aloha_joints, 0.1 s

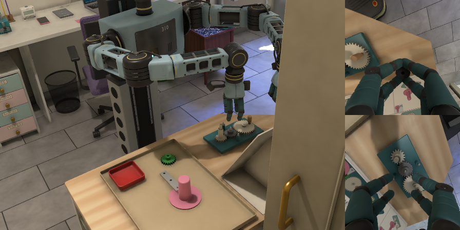R joints 96 8 -92 72 -84 91 101, 506 15 118, 0 -1 -100, -79 61 0, 33, tips 19 -24 131, 19 25 131, -19 25 131, -19 -24 131. L joints 93 35 -92 73 -88 91 100, 572 204 102, 0 0 -100, 48 88 0, 0, tips 19 3 130, 19 -4 129, -19 -7 131, -19 6 131. Torso joints 659. Base. Camera 1233 -799 862, -66 50 -56, 64 77 -7
[1.626, 0.603, -1.604, 1.270, -1.532, 1.581, 1.742, 0.00, 0.019, 0.003, 0.130, 0.019, -0.004, 0.129, -0.019, -0.007, 0.131, -0.019, 0.006, 0.131, 1.673, 0.134, -1.607, 1.248, -1.470, 1.588, 1.771, 0.29, 0.019, -0.024, 0.131, 0.019, 0.025, 0.131, -0.019, 0.025, 0.131, -0.019, -0.024, 0.131, 0.659, 0.000, 0.000, 0.000]

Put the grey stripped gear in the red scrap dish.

[1.626, 0.602, -1.604, 1.269, -1.532, 1.581, 1.742, 0.00, 0.018, 0.001, 0.128, 0.019, 0.001, 0.127, -0.019, 0.001, 0.127, -0.019, -0.002, 0.127, 1.616, 0.079, -1.641, 1.205, -1.510, 1.525, 1.743, 0.29, 0.019, -0.025, 0.131, 0.019, 0.025, 0.132, -0.019, 0.024, 0.131, -0.019, -0.025, 0.132, 0.659, 0.000, 0.000, 0.000]
